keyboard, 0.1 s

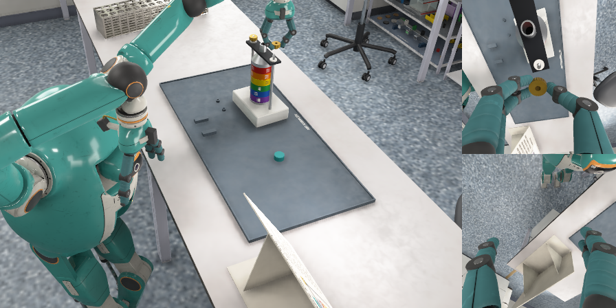R -183 742 792, 0 100 0, 33 0 94, 126, tips 0 -75 146, 12 74 147, -12 74 147. L 154 782 1448, -1 100 0, 99 1 14, 19, tips 0 18 145, 12 -18 146, -12 -17 146. Base. Camera 1108, 1 65 76, 100 -1 0

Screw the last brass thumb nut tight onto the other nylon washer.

L> f2 q1 x15
